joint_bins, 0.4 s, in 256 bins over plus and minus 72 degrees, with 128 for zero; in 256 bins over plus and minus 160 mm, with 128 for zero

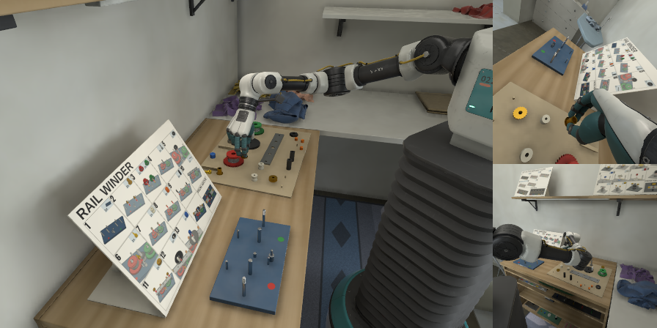R joints 12 63 91 84 -70 -37, 459 -488 111, 0 0 -100, 82 58 0, 8, tips 16 36 124, 23 60 125, 6 59 125, -10 41 57, -22 41 52. Torso joints 345. Base. Camera 936 280 642, -45 -71 -54, -85 53 0

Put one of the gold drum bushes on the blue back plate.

129 126 129 125 127 129 0 128 130 128 128 127 128 127 127 128 128 129 127 128 128 128 128 128 128 128
